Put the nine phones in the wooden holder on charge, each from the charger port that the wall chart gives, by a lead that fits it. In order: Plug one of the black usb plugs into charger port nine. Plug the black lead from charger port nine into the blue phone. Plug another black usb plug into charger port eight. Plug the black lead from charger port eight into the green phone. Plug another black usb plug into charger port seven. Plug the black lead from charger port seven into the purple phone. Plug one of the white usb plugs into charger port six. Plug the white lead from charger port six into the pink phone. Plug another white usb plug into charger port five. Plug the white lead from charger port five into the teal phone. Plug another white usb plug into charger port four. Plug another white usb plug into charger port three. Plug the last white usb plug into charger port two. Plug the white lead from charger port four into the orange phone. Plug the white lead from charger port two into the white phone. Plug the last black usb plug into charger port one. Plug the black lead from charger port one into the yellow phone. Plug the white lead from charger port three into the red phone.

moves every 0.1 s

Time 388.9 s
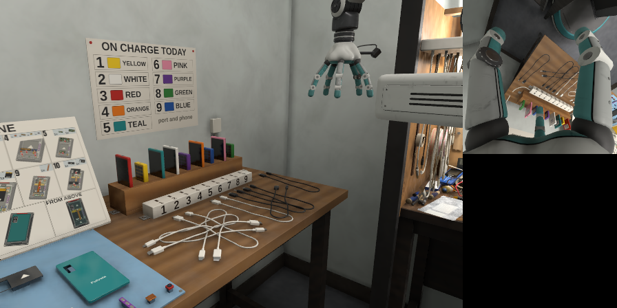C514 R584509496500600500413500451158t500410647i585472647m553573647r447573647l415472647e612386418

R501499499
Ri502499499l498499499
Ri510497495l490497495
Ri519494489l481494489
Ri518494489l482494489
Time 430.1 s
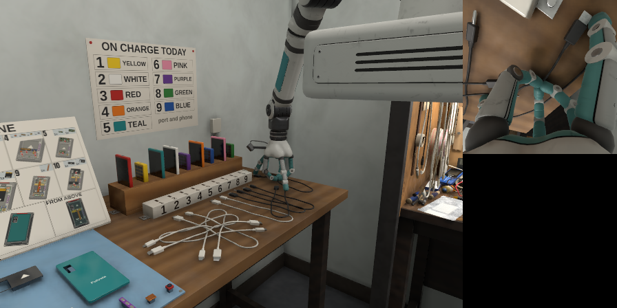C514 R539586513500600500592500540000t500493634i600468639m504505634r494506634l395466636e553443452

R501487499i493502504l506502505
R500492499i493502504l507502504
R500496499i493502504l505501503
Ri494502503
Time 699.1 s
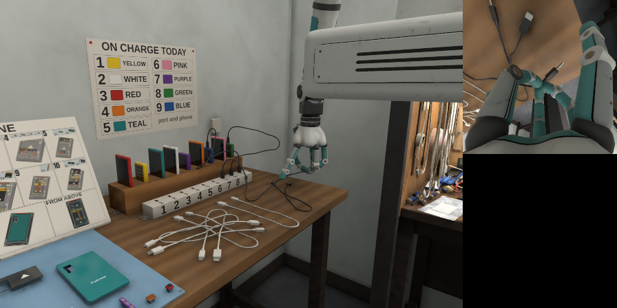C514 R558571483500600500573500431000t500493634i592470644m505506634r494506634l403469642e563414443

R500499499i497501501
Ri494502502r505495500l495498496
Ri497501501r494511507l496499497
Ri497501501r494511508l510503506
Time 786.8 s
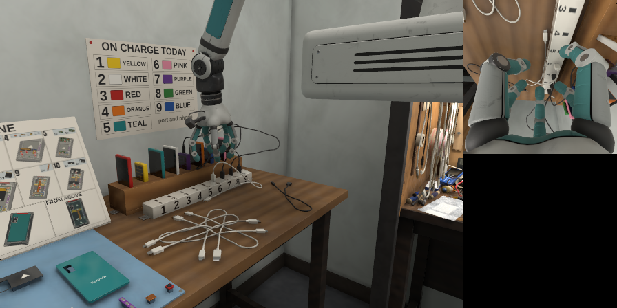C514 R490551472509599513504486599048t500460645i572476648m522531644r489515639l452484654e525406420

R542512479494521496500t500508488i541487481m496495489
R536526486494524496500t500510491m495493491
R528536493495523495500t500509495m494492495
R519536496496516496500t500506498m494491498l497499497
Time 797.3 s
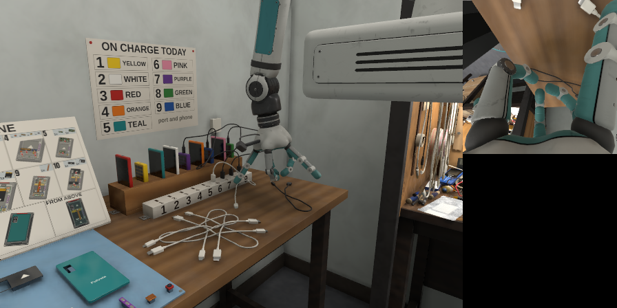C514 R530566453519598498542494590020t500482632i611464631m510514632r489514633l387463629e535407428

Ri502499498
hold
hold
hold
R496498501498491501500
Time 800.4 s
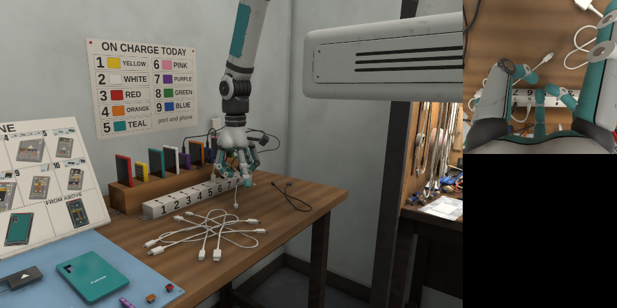C514 R501567463500600500400500510020t500482632i613463629m510514632r489514633l387463629e528412427

R501510500500502500500
R501521500500505500500
R501526500500506500500
R501525500500506501500
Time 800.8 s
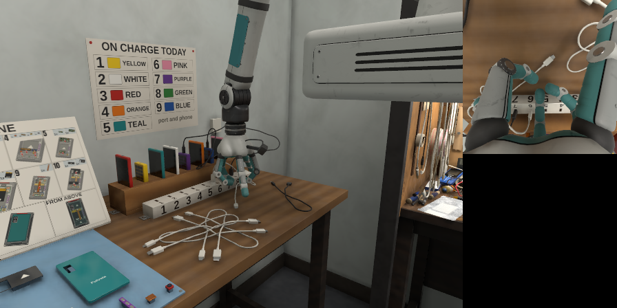C514 R501574463500600500401500515020t500482632i613463629m510514632r489514633l387463629e526418430

R501525500500504501500
R502524499
R501521500
R501516500
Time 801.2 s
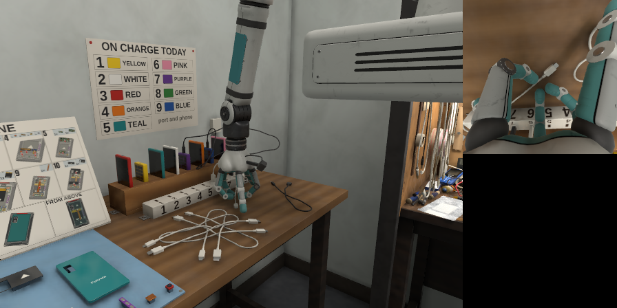C514 R501585463500600500402500519020t500482632i613463629m510514632r489514633l387463629e524427433

R501511499
R501507499
R500503500
hold
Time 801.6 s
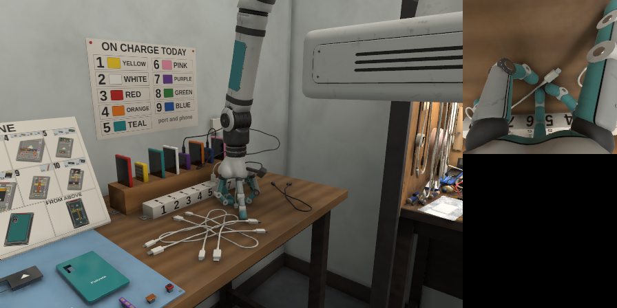C514 R501588463500600500402500519019t500482632i613463629m510514632r490514632l387463629e523430434

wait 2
Rt500503501m498498501r502498501
Rt500504500m497497500r503496500
Rt500505500m497496500
R501501499t500505500m497496500r503496500
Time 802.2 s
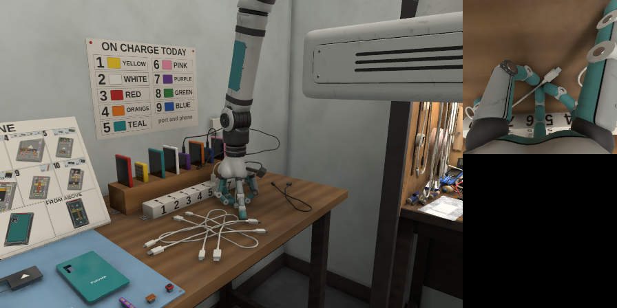C514 R501588463500600500402500519012t500486632i613463629m508512632r492511632l387463629e523430434

Rt500505500m498496500r503496500
Rt500504501m498496501
Rt500504500m497496500r503496500
Rt500505500
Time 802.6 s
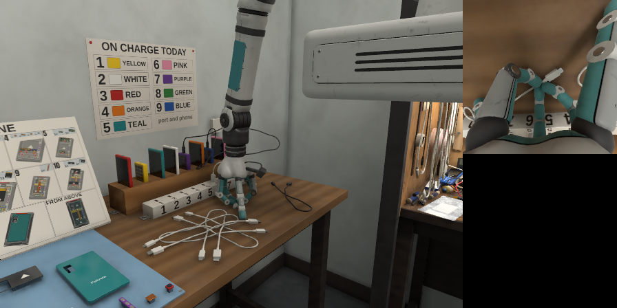C514 R500588463499600500402499519003t500491633i613463629m507508633r493507633l387463629e523430434

Rt500505500m496496501r504496501
Rt500505500m499500500r505495502
Rt500501499m498499499r502499499
Rt500506495i498501501m496495495r505496495l502501502
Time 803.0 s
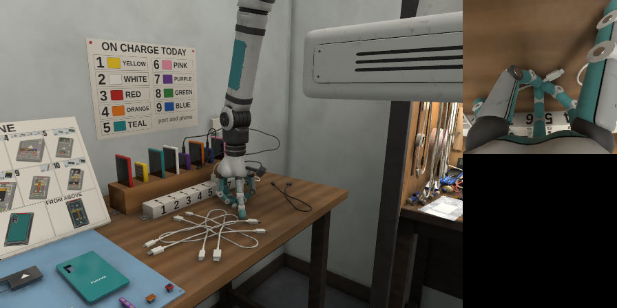C514 R500588463499600500402499519000t500493635i613463629m506508635r494505635l387463629e523430434

Rt500507494i497501503m495494495r505496494l505501504
Ri496501503m495494495l506502505
Rt500508495i494502505m495494495r506495495l506502505
Ri495502504m495493495r506494495l505502504
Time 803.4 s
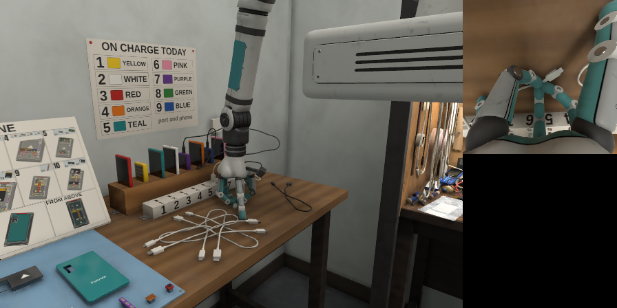C514 R500588463499600500402499519000t500494633i609465633m506507633r494506634l392465633e523430434

Rt500508494i494502504m494493494r506494494l505502504
R502502499t500509493i495502504
Rm494492493r507493493l505501504
Rt500510492
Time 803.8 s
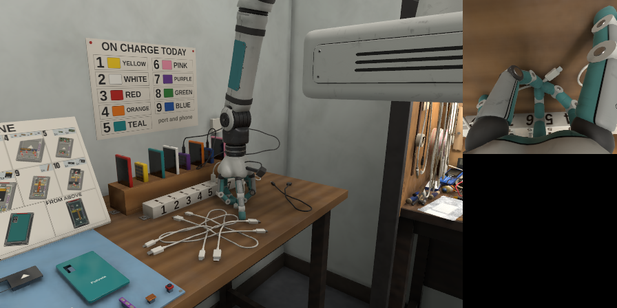C514 R501588463500600500402500519000t500494634i606466635m505507634r494506634l394466635e523430434

R502498499i494502504m493491492r507492492l506502504
R502492499t500510491l505501503
R501482499t500511490i494502504r508491491l504501503
R501473500i495501503m492490491l505502503
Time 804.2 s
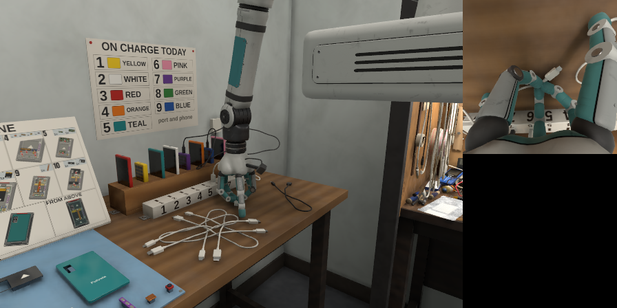C514 R501585463500600500402500519000t500494634i600468639m505507634r494506634l399467638e524427433

R501467500t500509492i494502503m494492493r507493493l506502504
R501465500i494502504l506502504
R501472500i495502503l507502504
R501486499i496501503
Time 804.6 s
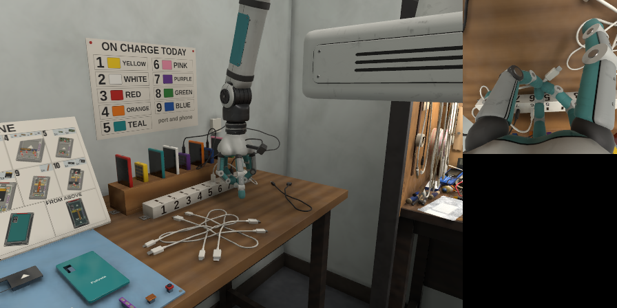C514 R501571463499600500402499519000t500494634i594470642m505506634r494506634l405469642e527416429

Ri495501502
Ri496501502l503501501
Rl503501501
hold
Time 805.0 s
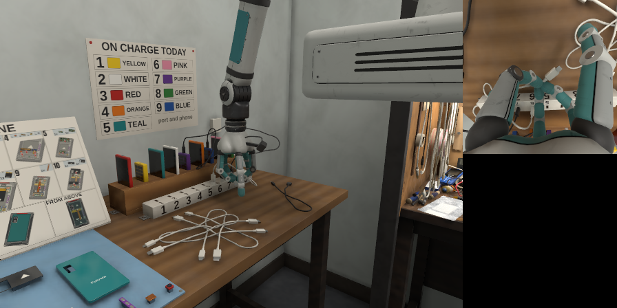C514 R501571463500600500402500519000t500494634i590471645m505506634r494506634l410471645e527415429

Ri497501501r495508506l504501501
Rr494511507l515505506
Rl515505505
Ri497501500r495508505l515505505
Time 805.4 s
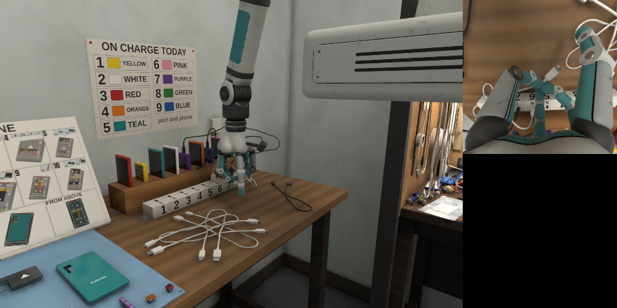C514 R501571463500600500402500519006t500494634i587472646m505507634r489515640l423475649e527415429

Ri497501500r497505504l515505504
Ri497501500l515505503
Ri495502501r498503503l515505502
Rr498503503l515505501
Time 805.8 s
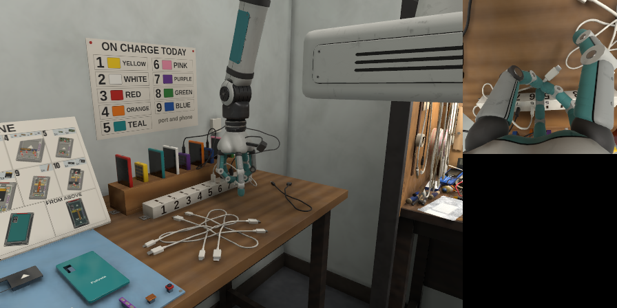C514 R501571463500600500402500519009t500494634i582473646m505507634r486519644l440480653e527415429

Rl513504501
Rl511504501
Rl510503501
Rl510503500
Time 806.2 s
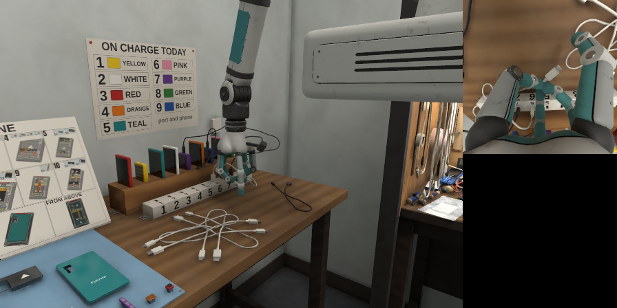C514 R501571463500600500402500519010t500496633i580474647m505507634r485521646l453485654e527415429

Rl510503500
Rr504494501l511504500
Rl510503500
Rl510504499
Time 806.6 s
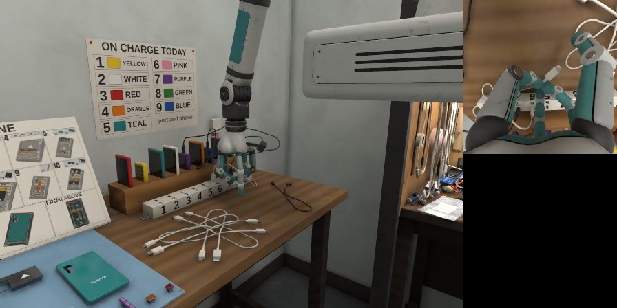C514 R501571463500600500402500519008t500495634i580474647m505507634r488517647l465488654e527415429

Rr504495500l511504498
Rr504495500l512504498
Rr504495500l511503498
Rr504494500l510503498
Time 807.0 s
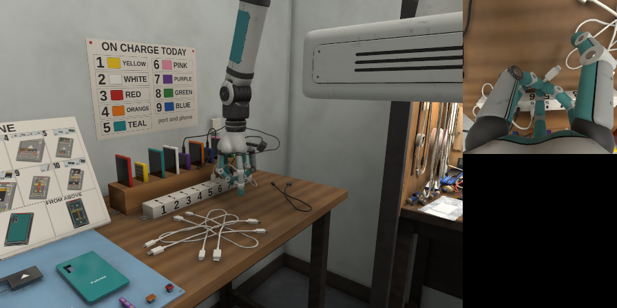C514 R501571463500600500402500519003t500495633i580474647m505507634r492512648l477492652e527415429

Rr503495499l511503497
Rl511504496
Rl511504496
hold
